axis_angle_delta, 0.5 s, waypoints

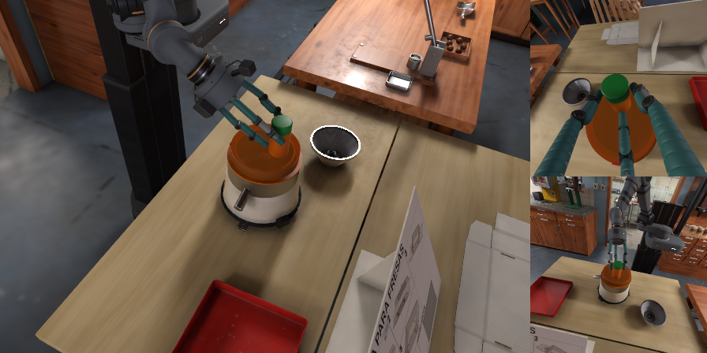R 511 -287 243, 73 21 -65, 55 -74 39, 62. Camera 738 -919 835, -24 63 -74, 90 42 7

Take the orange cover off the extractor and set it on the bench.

position: -0.2 0.0 -0.1; rotation: 0.20 0.97 0.15 0.2; gripper: 2.2
